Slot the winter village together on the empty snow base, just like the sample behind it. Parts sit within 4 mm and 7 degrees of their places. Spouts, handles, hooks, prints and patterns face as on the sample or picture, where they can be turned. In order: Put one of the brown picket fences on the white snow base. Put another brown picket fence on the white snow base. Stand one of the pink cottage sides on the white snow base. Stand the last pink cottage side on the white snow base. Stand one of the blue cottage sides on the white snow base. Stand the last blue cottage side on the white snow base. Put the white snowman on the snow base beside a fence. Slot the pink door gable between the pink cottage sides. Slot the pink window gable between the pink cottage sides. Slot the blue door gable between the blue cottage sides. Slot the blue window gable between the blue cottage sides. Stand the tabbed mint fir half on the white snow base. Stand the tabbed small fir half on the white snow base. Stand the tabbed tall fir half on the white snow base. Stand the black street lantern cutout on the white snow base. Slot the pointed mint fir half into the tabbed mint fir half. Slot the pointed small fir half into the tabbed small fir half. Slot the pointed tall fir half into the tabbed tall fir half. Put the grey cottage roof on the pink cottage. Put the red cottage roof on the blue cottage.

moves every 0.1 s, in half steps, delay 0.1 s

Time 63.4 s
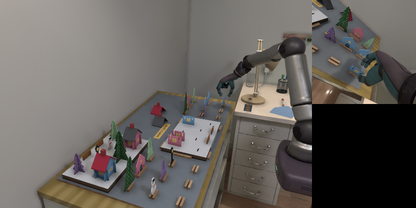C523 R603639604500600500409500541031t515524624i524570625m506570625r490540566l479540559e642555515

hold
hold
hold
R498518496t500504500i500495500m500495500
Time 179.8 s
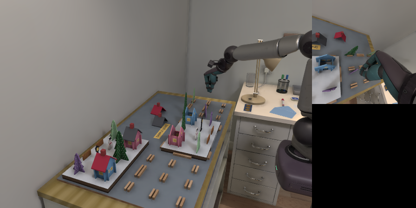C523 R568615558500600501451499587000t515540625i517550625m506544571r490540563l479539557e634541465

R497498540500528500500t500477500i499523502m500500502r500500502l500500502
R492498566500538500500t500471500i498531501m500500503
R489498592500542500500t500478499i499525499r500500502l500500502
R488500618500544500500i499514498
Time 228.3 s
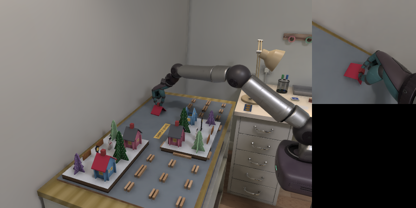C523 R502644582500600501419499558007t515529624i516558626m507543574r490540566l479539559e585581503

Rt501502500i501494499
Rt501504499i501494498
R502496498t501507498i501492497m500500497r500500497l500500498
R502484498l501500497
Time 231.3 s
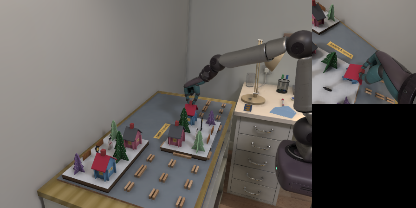C523 R541625542498600500411498546004t514531624i516555626m507544564r490542557l478541552e626543473

R502512500
R502514500t502508498l500501500
R502516500
hold
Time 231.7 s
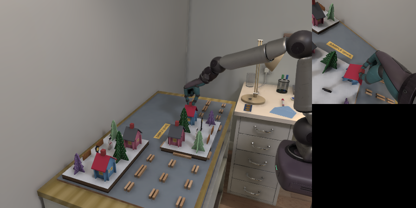C523 R541627542497600502411496546004t515531624i516555626m507544564r490542557l478541552e626543473

hold
hold
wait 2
Rt501504499i501496498
R502498500t501500500i500501500
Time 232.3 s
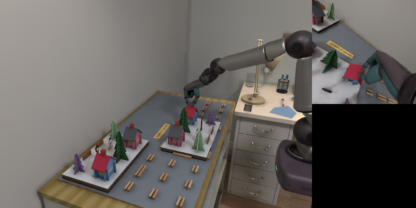C523 R541628542497600502411496546004t515531624i516555626m507544564r490543557l478542552e626543473

Rt500498500i500502500
R502496500t500496500i499504500
R502486500t500490500i499514499m500500502r500500502l500500502
R502472500t500485500i499519499r500498504l500499504
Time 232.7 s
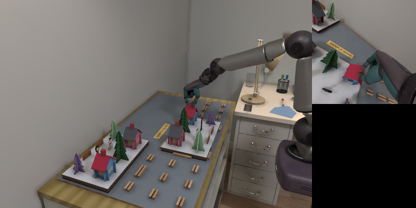C523 R541628542497600502411496545007t515528624i516557626m507544564r490543557l478542552e626543473

R502452500t500491500i499515500m500499507r500499504
R502436500t500498500i500507500r500501504l501498504
R502420500i500501500m499500506r500501503
R502410500r500500502l501499503
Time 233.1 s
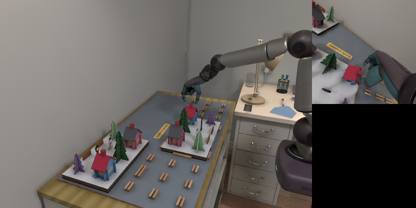C523 R541622542497600502411496545027t515517624i515575626m507543571r490542562l478540556e627543472

R504408500m500500502r500499502
R504414500
R504428500m500500501
R502444500r500499501
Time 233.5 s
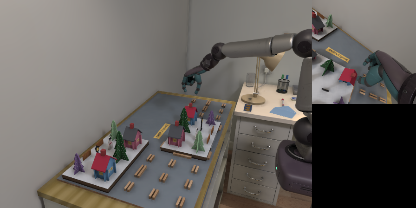C523 R541609542497600502411496545026t515519624i515575625m506543574r490541565l479539559e631542471

R502464500
Rr500499501
hold
hold
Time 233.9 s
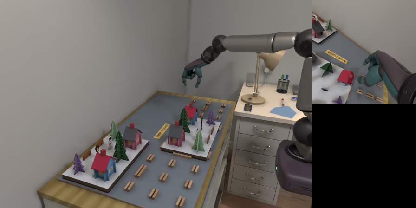C523 R541602542497600502411496546026t515519624i515575625m506543574r490540566l479539559e632541470

hold
hold
hold
hold
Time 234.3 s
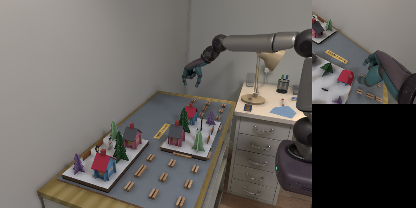C523 R541602542497600502411496546026t515519624i515575625m506543574r490540566l479539559e632541470

hold
hold
hold
hold
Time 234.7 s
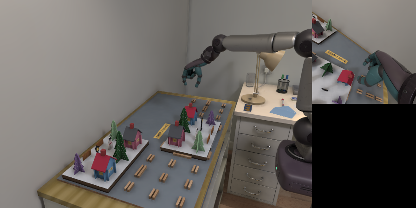C523 R541602542497600502411496546026t515519624i515575625m506543574r490540566l479539559e632541471

done
